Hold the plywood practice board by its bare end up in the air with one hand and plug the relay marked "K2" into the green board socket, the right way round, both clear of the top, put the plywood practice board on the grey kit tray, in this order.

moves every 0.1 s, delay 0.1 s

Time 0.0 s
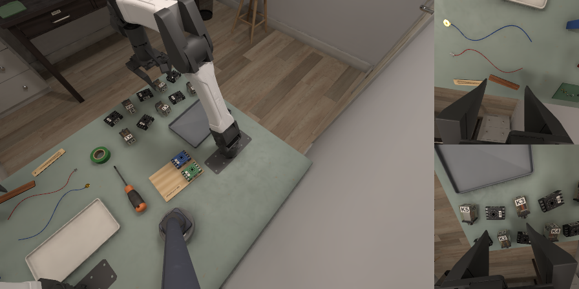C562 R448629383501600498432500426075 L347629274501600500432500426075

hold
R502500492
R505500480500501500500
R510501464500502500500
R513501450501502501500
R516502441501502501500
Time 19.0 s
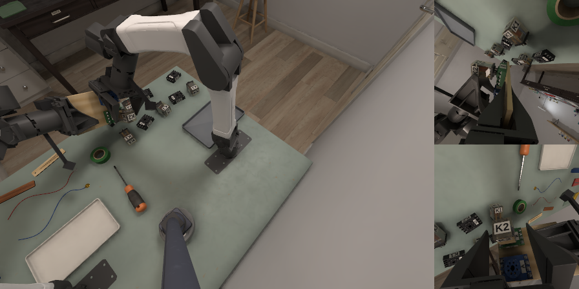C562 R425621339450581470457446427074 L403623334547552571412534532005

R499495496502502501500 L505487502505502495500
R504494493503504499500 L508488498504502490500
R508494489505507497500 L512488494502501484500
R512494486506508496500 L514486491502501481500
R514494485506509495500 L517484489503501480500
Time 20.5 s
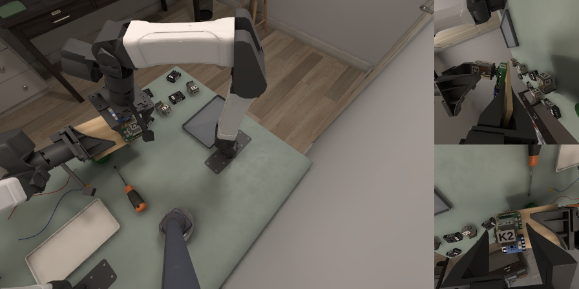C562 R437614323461592506432476431074 L419627318571521568457588518005

R509493490508502497500 L514491487503502487500
R505496494505502498500 L510492491503502492500
hold
hold
hold
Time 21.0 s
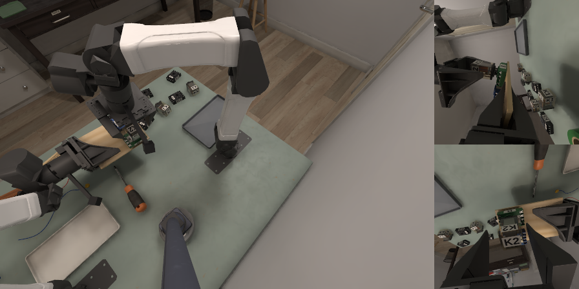C562 R440612319466593516429486431074 L424626313572509569474595515005

R497499497500500500487
R494499496500500501478
R493499495500501501500
R495499496
R496499497
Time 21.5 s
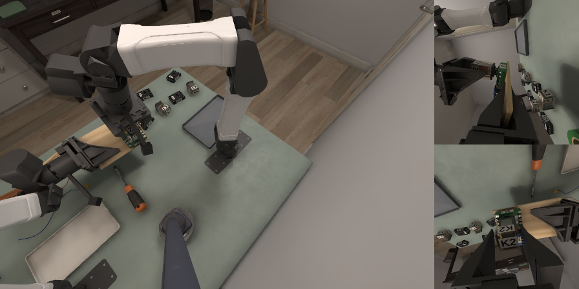C562 R439612318465592516429485431052 L424626313572509569474595515005

hold
hold
R499499500501500501460
R499499500501500501460
R499499500500500500460
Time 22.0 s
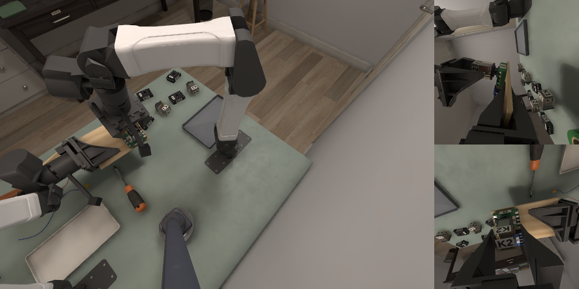C562 R439612317465592516429485431050 L424626313572509569474595515005

R498499499500500501490
R498499498500500501490
R498499499500500501490
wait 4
R498504501501501500500 L506484497509506501500
R498508503 L510476494512509501500
R499514505503501499500 L515467489517514502500
R499520507504501498500 L520458484521519503500
R499525511506502497500 L524449478526524505500
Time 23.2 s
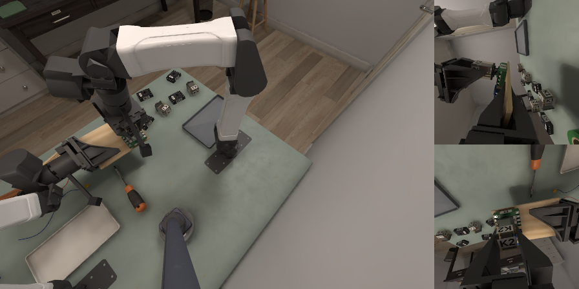C562 R439612318465592517429485431034 L424626313573509568475595515005

R500530512507502496500 L529440471530529506500
R500535515508502494500 L531433464535534508500
R500540518509503493500 L533426458539538510500
R500543519510503491500 L535421453542541512500
R500544520511503490500 L537416449545543513500
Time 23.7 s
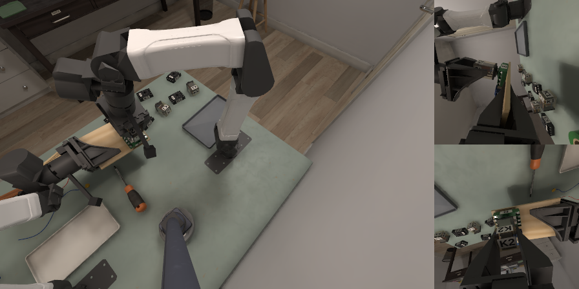C562 R440614318461590517429483431034 L425626313574507567477596515006

R500541521 L537413449547544513500
hold
hold
R500539522
R500538522 L536413449548543514500
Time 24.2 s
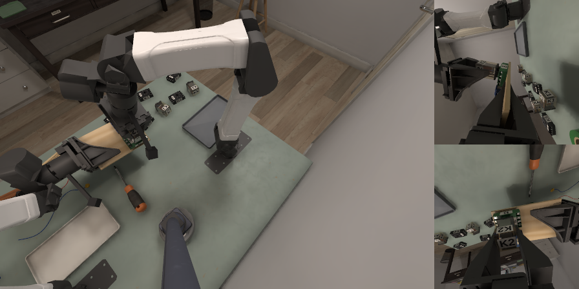C562 R440615318460590517430482431034 L425627313574508567478597513006

R499535520511504490500 L534418452545540514500
R499531518510503491500 L532424457541537513500
R499526516509503492500 L529436465536532510500
R499520515508503493500 L525449474529528507500
R498514513507502495500 L522460480523522505500
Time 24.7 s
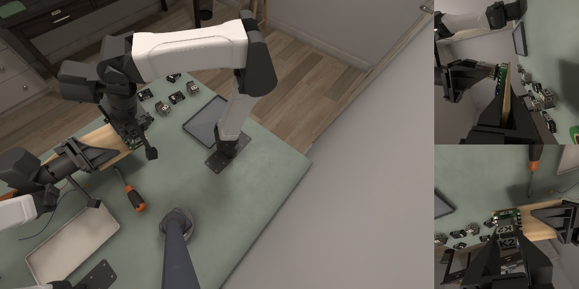C562 R440615317460590516430481431034 L425623313573507568474595518006

R497511511506502495500 L518472487518517503500
R497504508504501497500 L513482492513512502500
R497497506503500499500 L508491497508507501500
R497491502501499501500 L504500501503502501500
R497487499500499503500 L499510505498498500500
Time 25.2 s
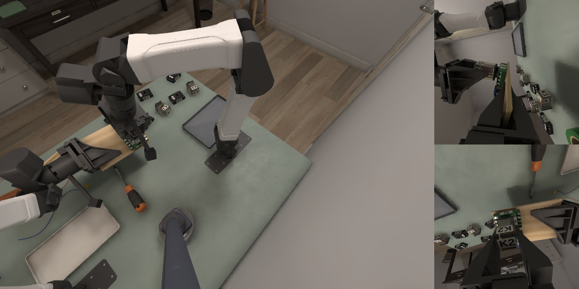C562 R440615317462591517429483431034 L424624313573508568473595518005

R496485498499499503500 L495517506495495500500
R496483497498499504500 L493521506492493499500
R496483496498498505500 L494521505492493499500
L494519505
hold
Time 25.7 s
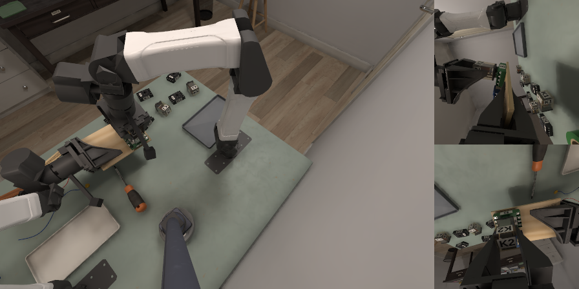C562 R440614317463591516429484431034 L424625314572509569472595517005

hold
R496489499499499504500 L499504503498497499500
R496493500500500503500 L503492501502501499540
R496494499 L502488501504501499540
L501488502505501500536
